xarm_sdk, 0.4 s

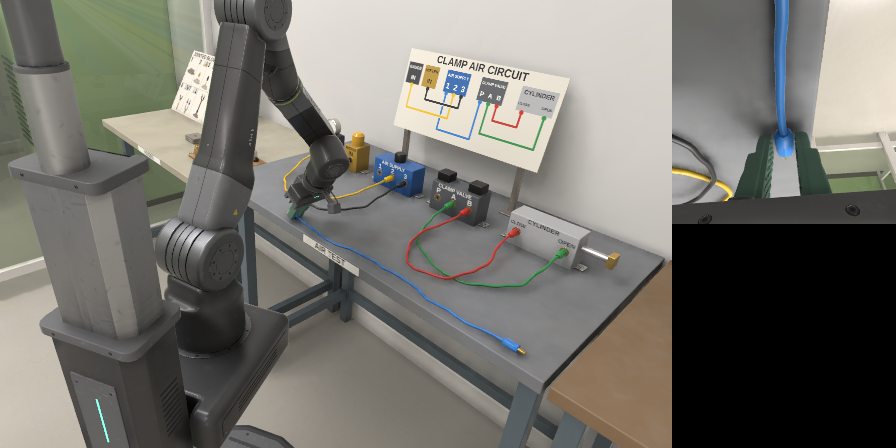R 464 -7 19, 24 48 -84, -90 44 0, 18. Base. Camera -554 -466 603, 83 28 -48, 34 -94 4
arm.set_servo_cartesian([464.1, -7.4, 19.2, 179.9, 32.5, -116.2])
arm.set_gripper_position(140)
base.move(0.0, 0.0, 0.0)

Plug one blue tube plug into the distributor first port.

arm.set_servo_cartesian([464.1, -7.5, 24.6, 180.0, 32.5, -116.1])
arm.set_gripper_position(0)
base.move(-0.1, 0.0, 0.0)
